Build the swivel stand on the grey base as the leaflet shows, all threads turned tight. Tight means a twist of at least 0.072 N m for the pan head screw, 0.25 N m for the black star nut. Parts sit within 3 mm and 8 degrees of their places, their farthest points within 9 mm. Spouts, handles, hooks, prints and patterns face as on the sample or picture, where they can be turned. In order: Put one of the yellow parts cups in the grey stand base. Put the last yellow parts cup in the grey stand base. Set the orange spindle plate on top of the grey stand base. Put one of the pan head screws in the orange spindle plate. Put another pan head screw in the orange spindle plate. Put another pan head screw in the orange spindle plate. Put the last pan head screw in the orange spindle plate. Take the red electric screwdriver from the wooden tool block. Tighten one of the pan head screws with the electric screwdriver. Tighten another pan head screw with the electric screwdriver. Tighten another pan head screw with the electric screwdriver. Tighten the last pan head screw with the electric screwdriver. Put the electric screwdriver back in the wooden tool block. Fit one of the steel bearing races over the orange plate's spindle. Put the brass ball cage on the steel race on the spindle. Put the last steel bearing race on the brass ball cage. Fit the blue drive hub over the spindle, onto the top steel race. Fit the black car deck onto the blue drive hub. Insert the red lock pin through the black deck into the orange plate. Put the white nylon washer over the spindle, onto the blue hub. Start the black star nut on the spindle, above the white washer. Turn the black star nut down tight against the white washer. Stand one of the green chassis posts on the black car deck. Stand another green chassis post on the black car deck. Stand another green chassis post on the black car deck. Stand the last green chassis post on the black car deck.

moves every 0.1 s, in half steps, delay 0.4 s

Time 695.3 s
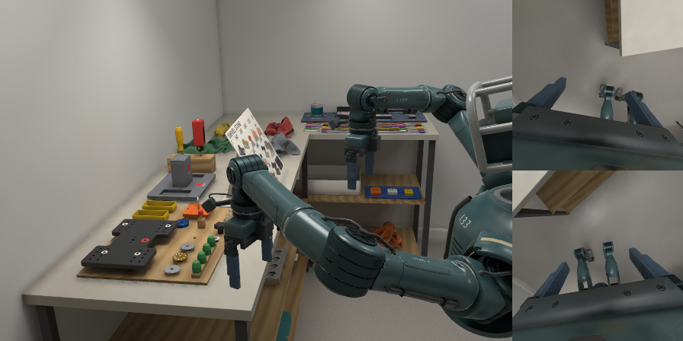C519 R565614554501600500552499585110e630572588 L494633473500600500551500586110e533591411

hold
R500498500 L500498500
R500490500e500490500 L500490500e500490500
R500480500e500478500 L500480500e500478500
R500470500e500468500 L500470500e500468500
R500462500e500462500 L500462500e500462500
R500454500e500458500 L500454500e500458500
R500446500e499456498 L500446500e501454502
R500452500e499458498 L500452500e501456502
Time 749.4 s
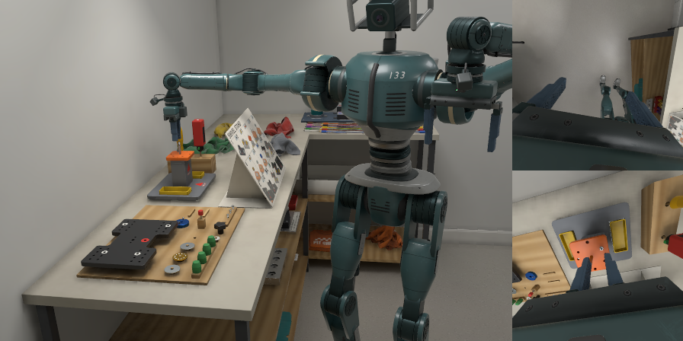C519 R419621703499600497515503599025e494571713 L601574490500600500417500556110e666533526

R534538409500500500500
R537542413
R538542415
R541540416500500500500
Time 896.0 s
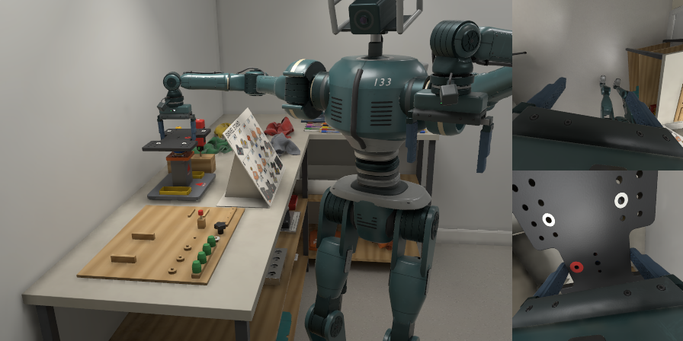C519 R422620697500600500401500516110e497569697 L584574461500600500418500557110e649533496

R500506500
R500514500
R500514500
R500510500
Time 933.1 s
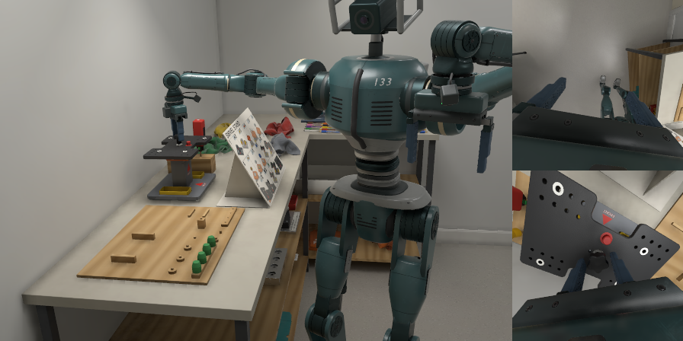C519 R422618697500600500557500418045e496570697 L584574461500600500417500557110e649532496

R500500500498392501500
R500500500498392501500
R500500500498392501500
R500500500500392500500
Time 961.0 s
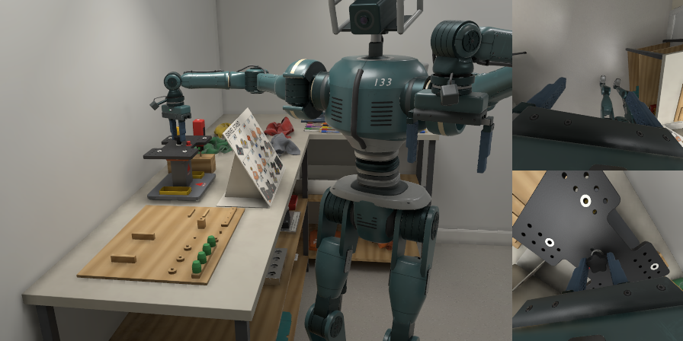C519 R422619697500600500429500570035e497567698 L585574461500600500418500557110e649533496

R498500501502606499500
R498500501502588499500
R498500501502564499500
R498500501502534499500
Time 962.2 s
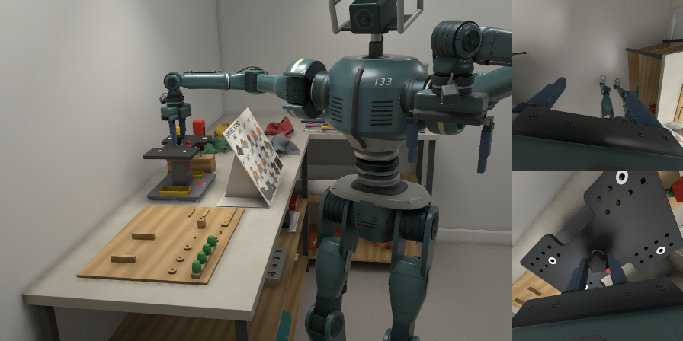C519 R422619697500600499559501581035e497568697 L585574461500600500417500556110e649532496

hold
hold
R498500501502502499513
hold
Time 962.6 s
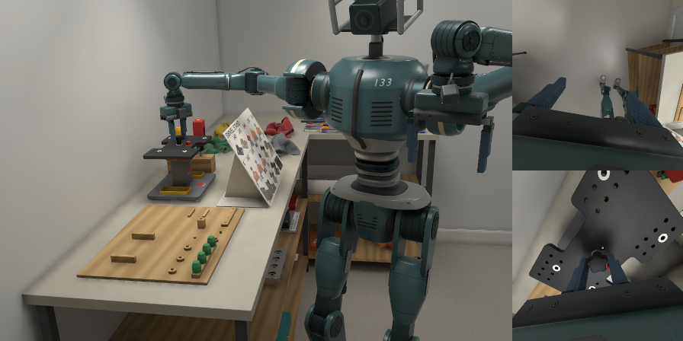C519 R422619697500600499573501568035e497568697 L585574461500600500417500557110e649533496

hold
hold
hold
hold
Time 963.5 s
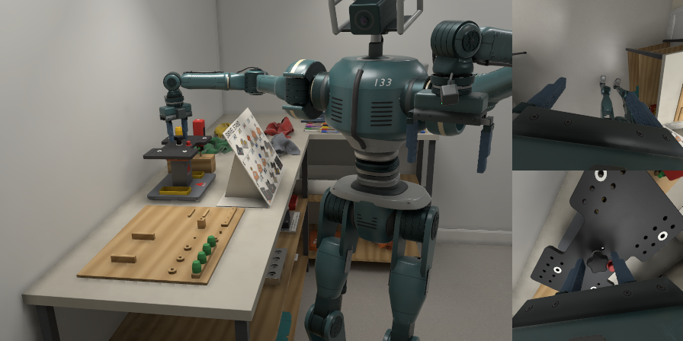C519 R422619697500600500576500565048e497568697 L584574461500600500418500557110e649533496

R520498410501488504500e512510505
R523512400501488504500e500514500
R523518399503488503500
R523522399501488504500
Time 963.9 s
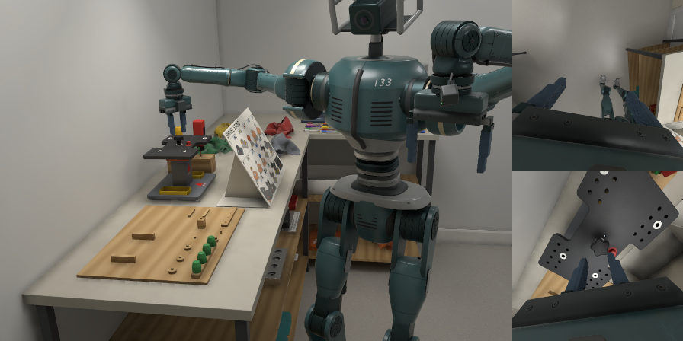C519 R424611691499600501574500567036e497566698 L584574461500600500417500557110e649533496

R523524399501488504500
R521526399501488504500
R521526401501488504500e469506482
R523524400501488504500
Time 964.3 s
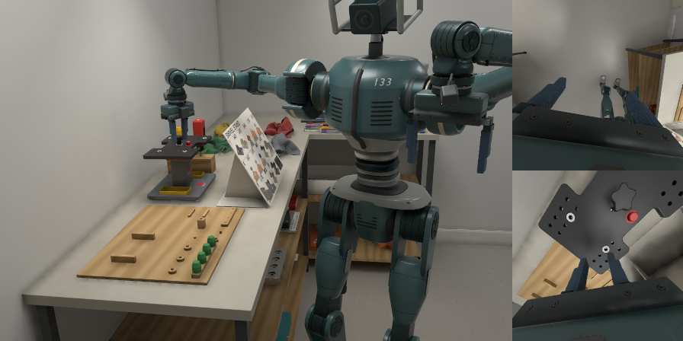C519 R428614669496600503568501573036e499568698 L584574461500600500417500556110e649533496

R523524399501488504500
R523526399501488504500
R521526399501486504500
R521526401501486504500
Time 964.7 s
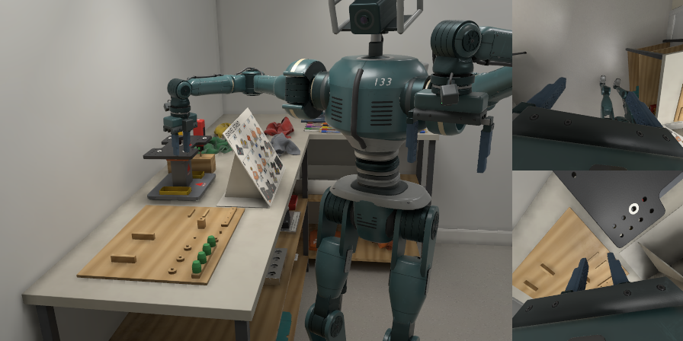C519 R433619647493600503561502579036e494568696 L584574461500600500418500557110e649532496

R523526399501488504500
R523526400501488504500
R521526399501488504500
R521526399501488504500
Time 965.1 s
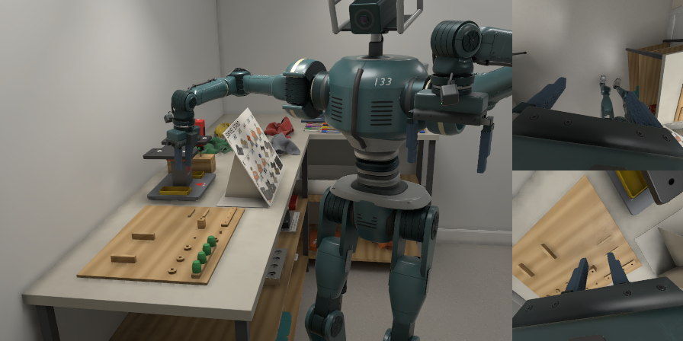C519 R438625625489599504553502585036e483567689 L584574461500600500417500557110e649532496

R521524401501488504500
R523524399502488506500
R523526399502488506500
R523526399501488504500e463502396
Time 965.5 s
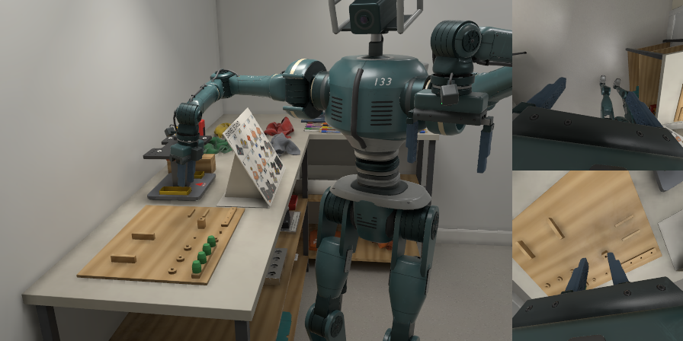C519 R442631603486599505545502589036e470565675 L584574461500600500417500557110e649532496

R523526400501488504500e473502395
R523524399501488504500e481502393
R523526399501488504500
R523524399501486504500
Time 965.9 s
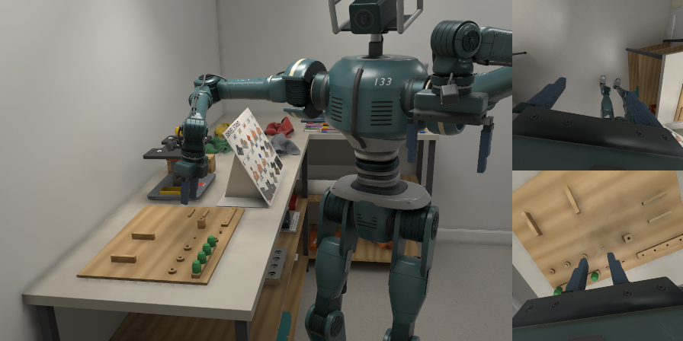C519 R447636582482598505537502593036e458566655 L584574461500600500417500557110e649532496

R523524400501486504500
R523526400501488504500
R522526403499488504500
R518524419499490504500
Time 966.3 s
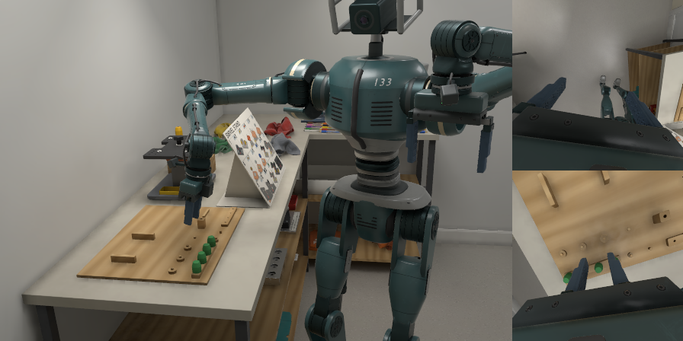C519 R451641562480598505529501596036e454567631 L584574461500600500418500557110e649532496

R512522439501492504500
R506524467
R503522489e507506483
R501514502
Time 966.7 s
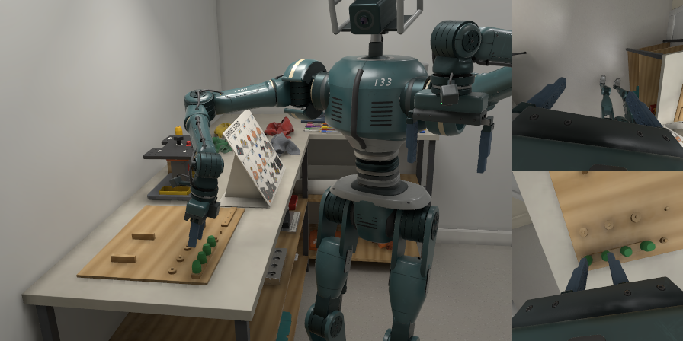C519 R456648538476597504519501598036e456571608 L584574461500600500417500557110e649532496

hold
hold
hold
hold
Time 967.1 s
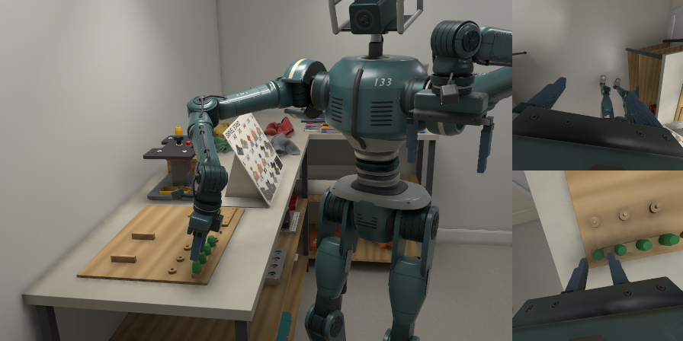C519 R457653532475597504517500599036e460574599 L584574461500600500418500557110e649532496

R496514501500500500495
R494530502
R496538501
R499536498
R500528500
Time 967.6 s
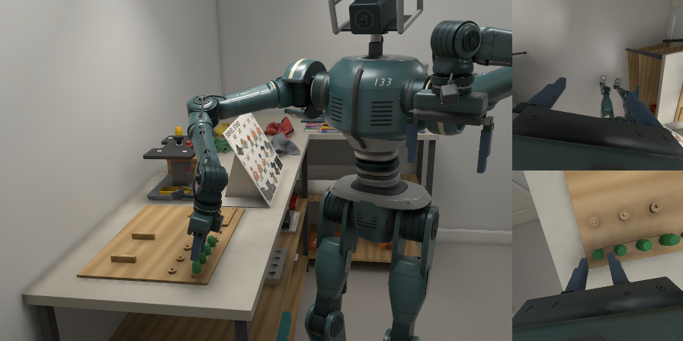C519 R457653532475597504517500599035e460574599 L584574461500600500418500557110e649532496

R500518500
R500508500
hold
hold
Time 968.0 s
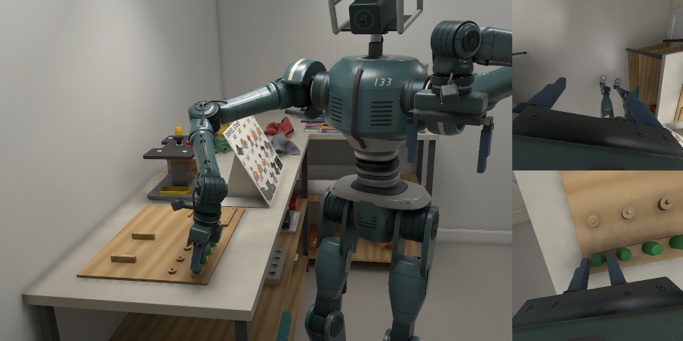C519 R457661533475597504517500599031e461577598 L584574461500600500417500557110e649532496

R500500500500500500477
hold
hold
hold
hold
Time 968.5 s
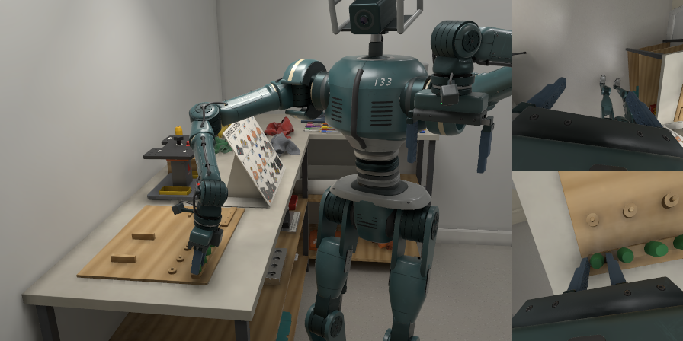C519 R457662533475597504517500599031e461579598 L584574461500600500417500557110e649532496

hold
R500486500
R498468501
R494444508e487466519
R486430521e482460535
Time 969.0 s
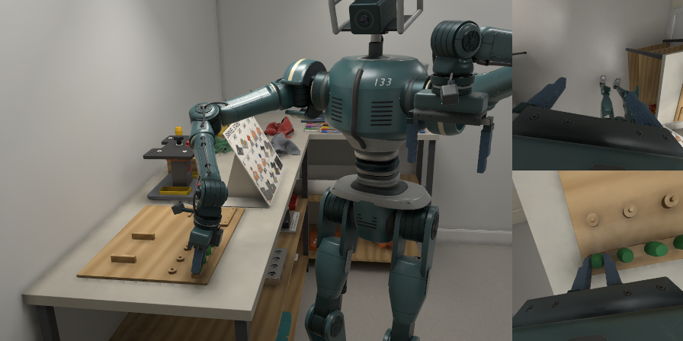C519 R457662533475597504517500599022e461579598 L584574461500600500417500557110e649532496

R467436548e476466558
R451456572e475472579
R445468584e478474589
R444472587
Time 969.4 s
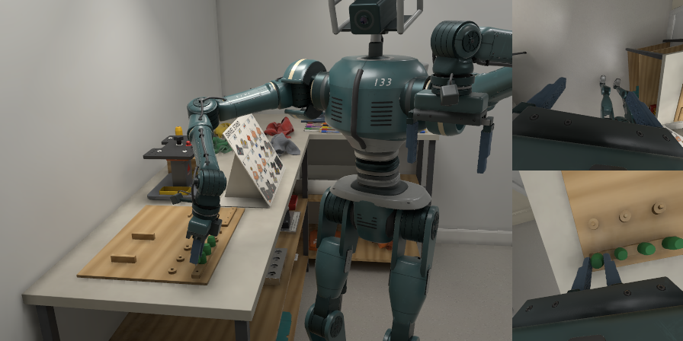C519 R456654534475597504517501599022e460575600 L584574461500600501417500556110e649533496

R446474588
R447474590
R449474592
R449472592
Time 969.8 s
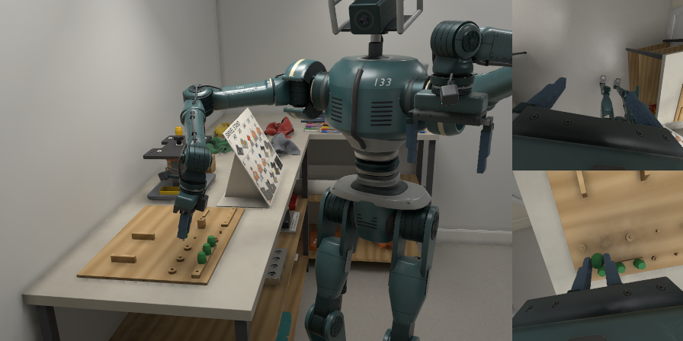C519 R446644549475597504517501599022e455568616 L584574461500600501417500556110e649533496

R452474593
R454474594
R457474595
R459472595
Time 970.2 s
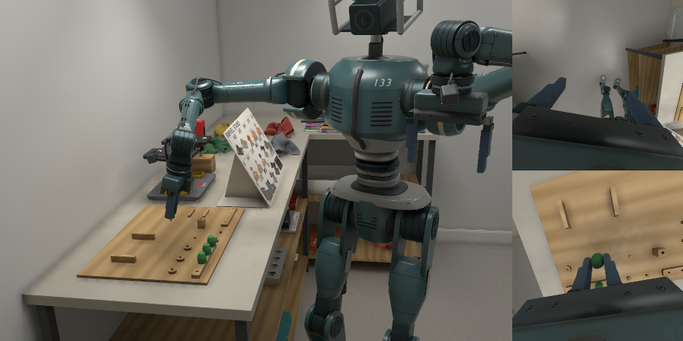C519 R435638569475597503517501599022e454566637 L584574461500600500418500557110e649533496

R461474596
R464474597
R464474599
R466472599
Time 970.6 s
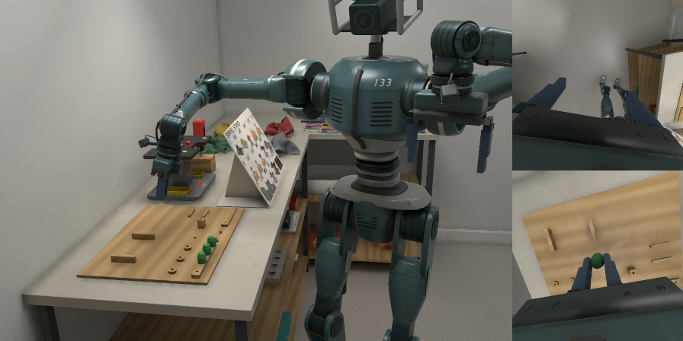C519 R425632590475597504517501599022e459565656 L584574461500600501418500557110e649533496

R471474599
R472474599e543510549
R473474601e544516545
R477474601
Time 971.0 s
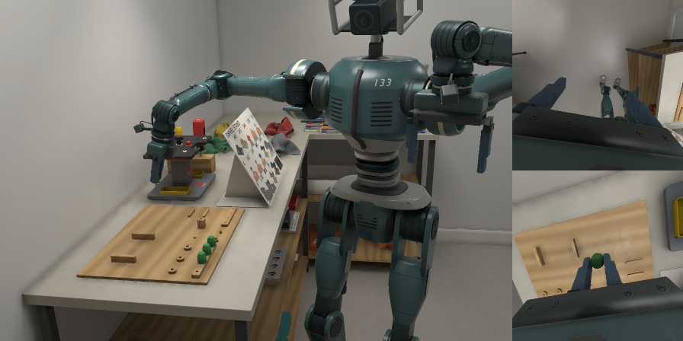C519 R418627608474597504516501599022e467566672 L584574461500600501417500557110e649533496

R480476603
R482478604
R484480603
R487486605
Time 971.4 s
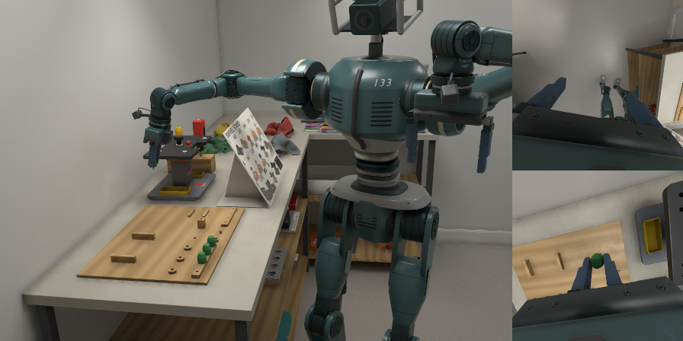C519 R411620633474597504517501599022e477568683 L584574461500600500418500557110e649533496

R489492606
R491496605e529512518
R492498607
R494500607
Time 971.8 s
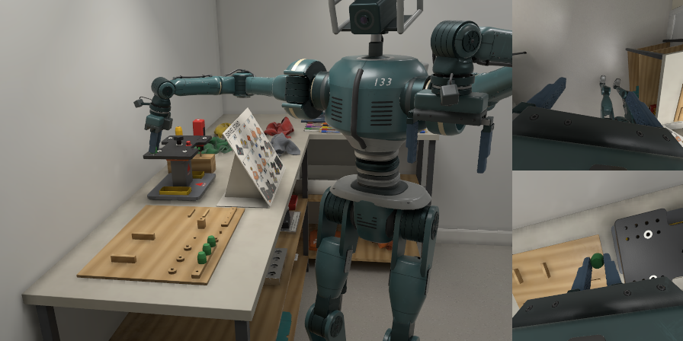C519 R408616656474597504517501599022e485569690 L584574461500600500418500557110e649532496

R498500608
R500500605
R502500606
R504500606
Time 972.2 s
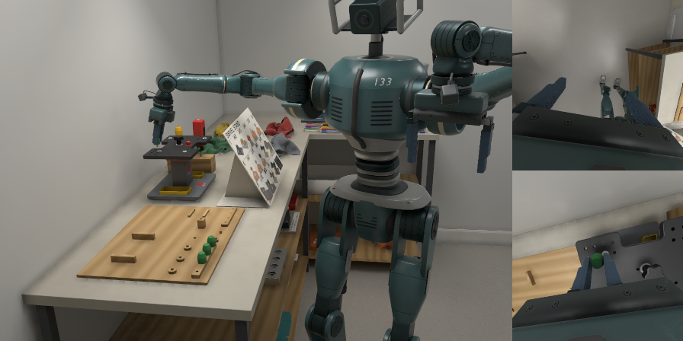C519 R406615676474596504517500599022e492571695 L584574461500600500417500556110e649532496

R506500607
R507502603
R506506586
R503510562
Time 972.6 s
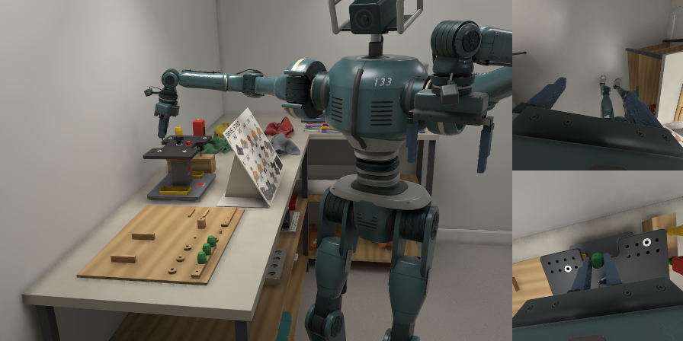C519 R407615702474596504517500599022e495570696 L584574461500600500417500557110e649532496

R500516534
R499520511
R499514498
R499504498
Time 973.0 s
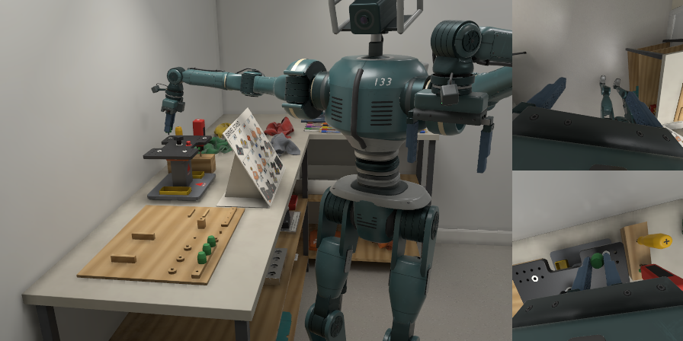C519 R408616723474596504517500599022e494569696 L584574461500600500417500557110e649532496

hold
hold
hold
hold
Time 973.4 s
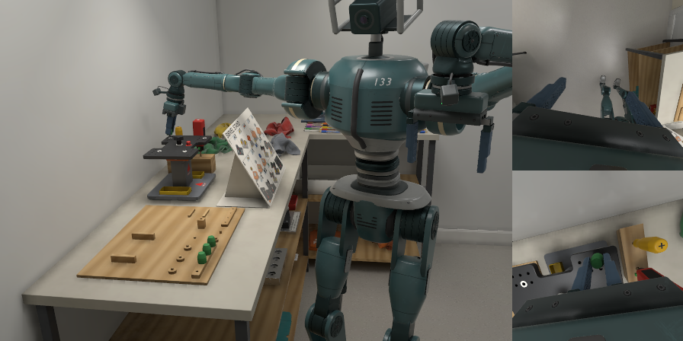C519 R408619725474596505517500599022e492570695 L584574461500600500417500556110e649532496

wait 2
R502500499
R504502499500498500500
R502510499
R500516500
R500512500
hold
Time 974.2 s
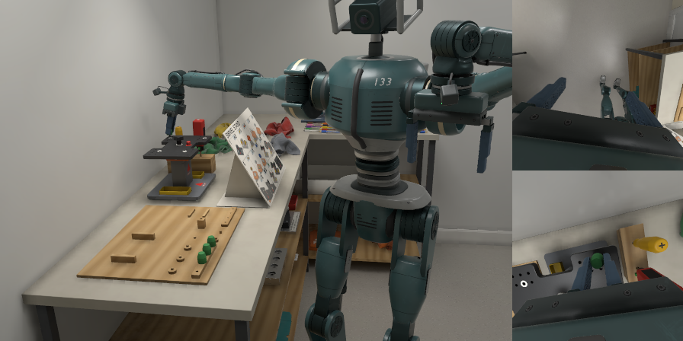C519 R409619725474596505517500599022e492570695 L584574461500600500418500557110e649532496

hold
hold
R500510500
R500516500
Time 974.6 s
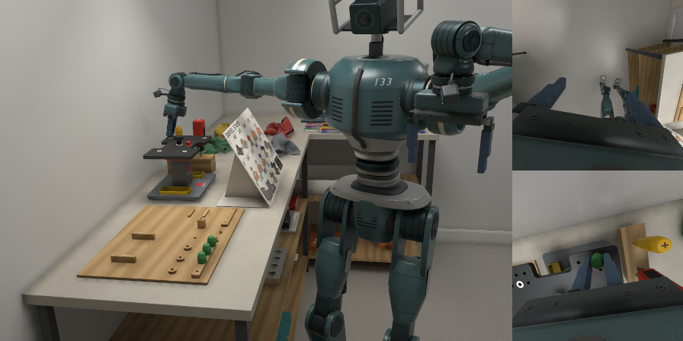C519 R409621725474596505516499599022e493571695 L585574461500600500418500557110e649532496

R498520501
R498520501
R500516500
hold
hold
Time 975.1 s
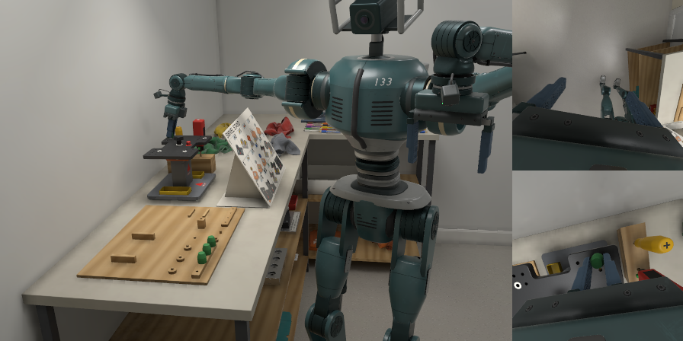C519 R409622725473596505516499599022e493572695 L585574461500600500418500557110e649532496

R500506500
R500498500
R500496500
hold
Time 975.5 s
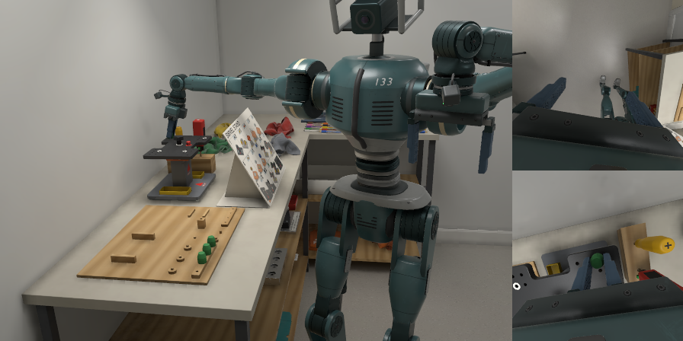C519 R409622725473596505516499599022e493572695 L585574461500600501418500557110e649532496

hold
R499496498500500500510
hold
R500498500
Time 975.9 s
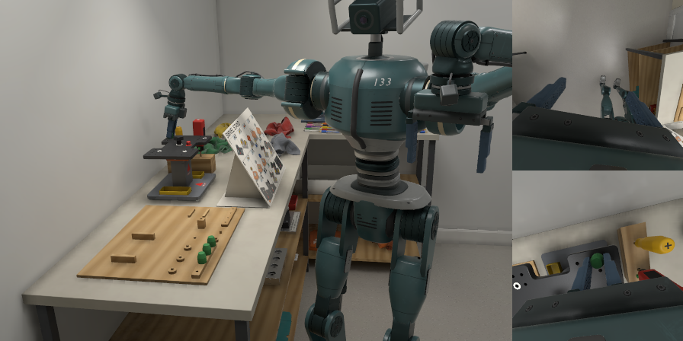C519 R409622725474596505516500599022e493572695 L584574461500600500417500556110e649532496

hold
hold
hold
R500488500
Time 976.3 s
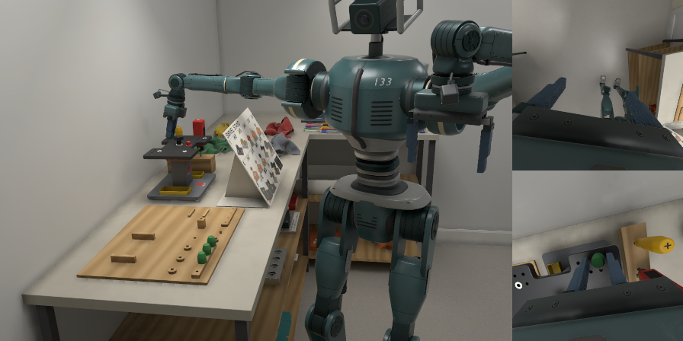C519 R409622725474596505516500599032e493572695 L584574461500600500417500557110e649532496

R500476500
R500468500
R501466496500500500503
R507466475
R516468451499500498500
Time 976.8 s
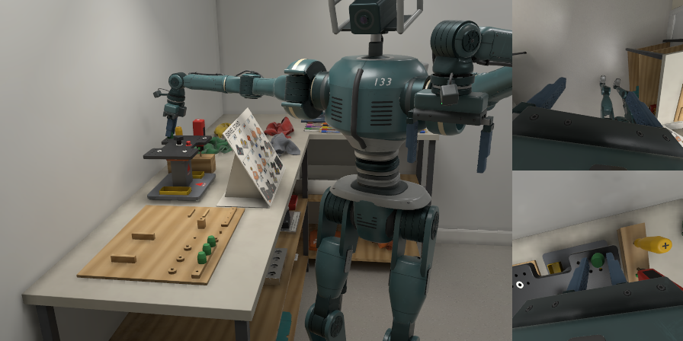C519 R409620725474596505516500599032e493571695 L584574461500600500418500557110e649532496

R525478425499500496500e535506518
R527490406e537510518
R528498397499500496500e531510513
R531500394e519508509
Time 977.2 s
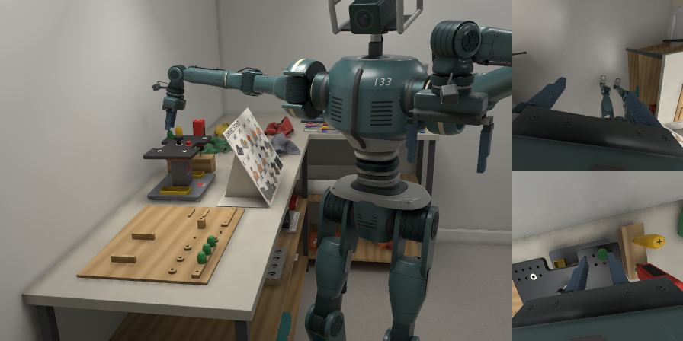C519 R410613721474596505516500599035e494569696 L584574461500600500417500557110e649532496

R530502394499500496500
R531506394499500496500
R530512394498500494500
R530516394
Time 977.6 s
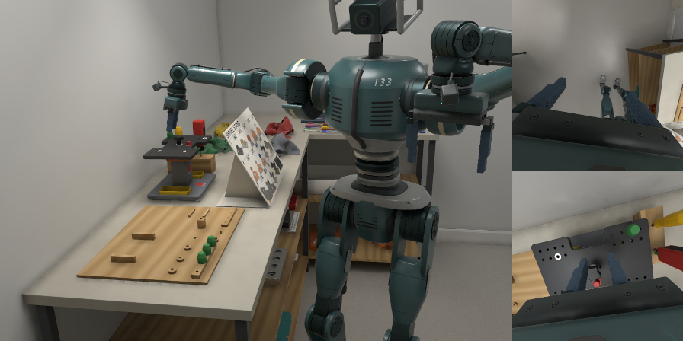C519 R415610701476597504516500599035e502570699 L584574461500600500418500557110e649533496

R528520397499500496500e483504493
R528522397499500496500e478506490
R530524396499498496500e473504488
R528526397499498496500e465498484
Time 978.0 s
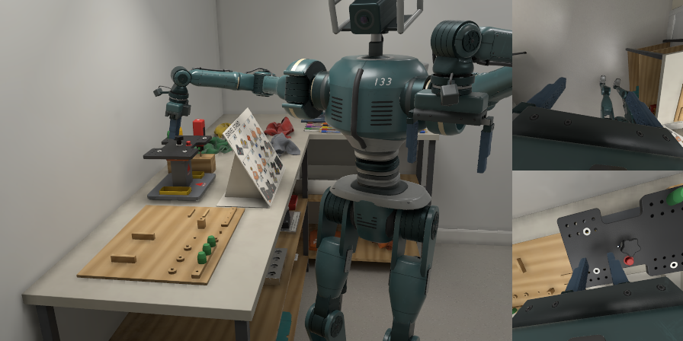C519 R422612678479598504516499599035e503570700 L585574461500600500417500556110e649532496

R529528399499500496500e460498479
R529526399499500496500
R529526399497500497500
R529530399496500495500
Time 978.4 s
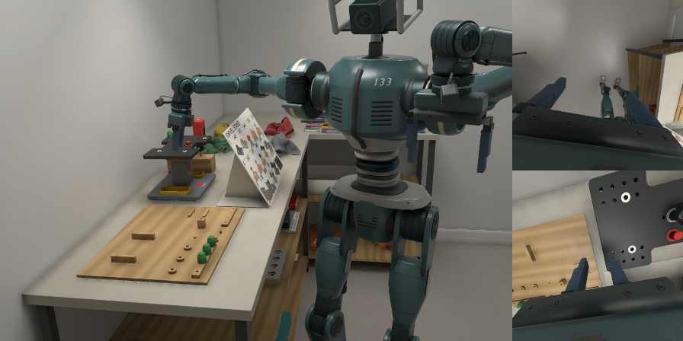C519 R428617655481598504516499599035e499571698 L584574461500600500418500557110e649532496

R529530399
R528530397499500496500
R529530399499500496500
R529530399499500496500
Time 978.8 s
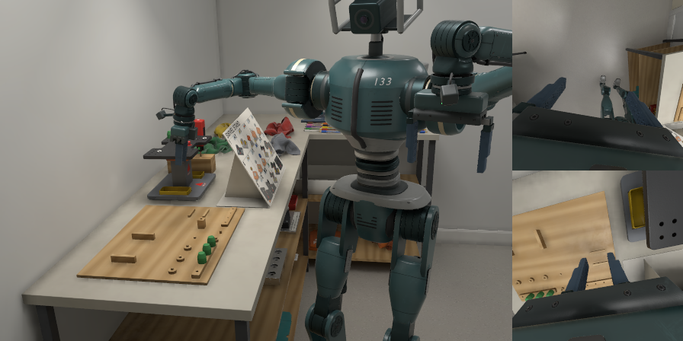C519 R434623633484599503516500599035e489570693 L584574461500600500418500557110e649532496

R529528399499500496500
R529528399499500496500
R529530399499500496500
R529530399
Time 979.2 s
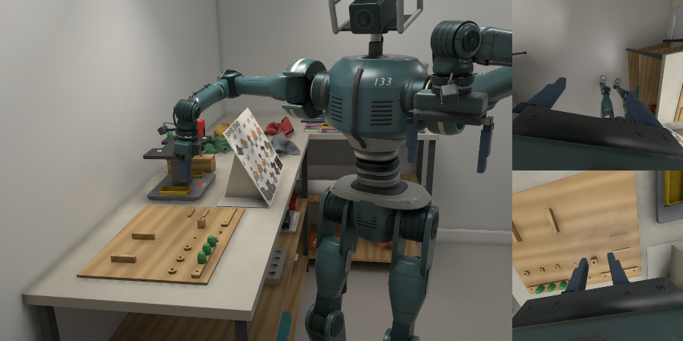C519 R441630611487599502516500599035e475567681 L584574461500600500417500557110e649532496

R528528397497500497500e459496398
R528528397e468498397
R529528399497500497500e477502394
R529530399499500496500
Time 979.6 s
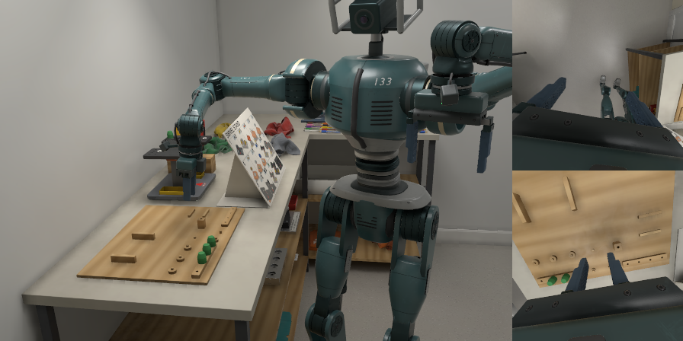C519 R447636589490599502516500599035e462565663 L584574461500600500417500557110e649532496

R529528399499500496500
R529528401499498496500
R524528417
R518526438497500499500
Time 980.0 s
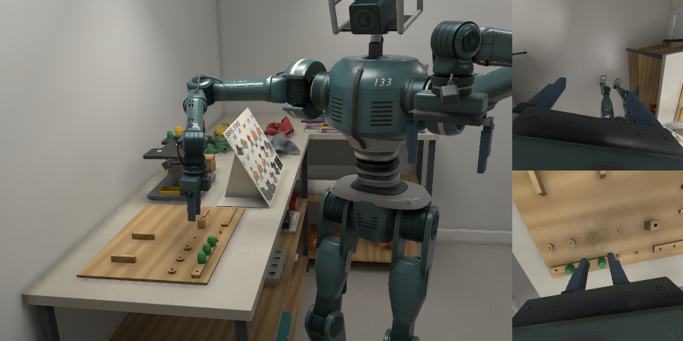C519 R452642569492600501516500599035e455565640 L585574461500600500417500556110e649533496

R510524465
R503524491
R498514501
hold
